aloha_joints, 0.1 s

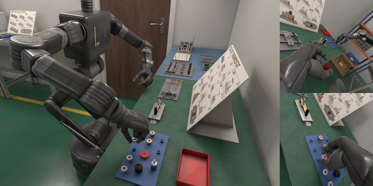R joints 105 77 -115 67 132 -56 -64, 483 -543 57, 0 0 -100, 79 62 0, 11, tips 15 33 124, 24 60 126, 6 58 126, -10 41 59, -22 41 54. L joints 53 27 -80 105 75 -9 60, 367 -153 70, -42 -88 -21, -90 43 0, 19, tips 15 -23 125, 15 -71 125, 6 -44 74, -10 -40 66, -21 -39 60. Torso joints 252. Base. Camera 628 -962 491, -25 83 -50, 95 30 1
[0.925, 0.474, -1.398, 1.825, 1.309, -0.165, 1.044, 0.20, 0.015, -0.023, 0.125, 0.015, -0.071, 0.125, 0.006, -0.044, 0.074, -0.010, -0.040, 0.066, -0.021, -0.039, 0.060, 1.836, 1.343, -2.015, 1.164, 2.301, -0.984, -1.113, 0.11, 0.015, 0.033, 0.124, 0.024, 0.060, 0.126, 0.006, 0.058, 0.126, -0.010, 0.041, 0.059, -0.022, 0.041, 0.054, 0.252, 0.000, 0.000, 0.000]

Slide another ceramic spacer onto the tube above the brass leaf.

[0.925, 0.475, -1.399, 1.826, 1.310, -0.164, 1.044, 0.21, 0.015, -0.023, 0.125, 0.014, -0.071, 0.125, 0.006, -0.044, 0.075, -0.010, -0.041, 0.066, -0.021, -0.039, 0.060, 1.923, 1.396, -2.019, 1.385, 2.105, -0.891, -0.797, 0.00, 0.016, 0.039, 0.122, 0.023, 0.056, 0.125, 0.006, 0.055, 0.125, -0.010, 0.042, 0.059, -0.021, 0.040, 0.054, 0.252, 0.000, 0.000, 0.000]
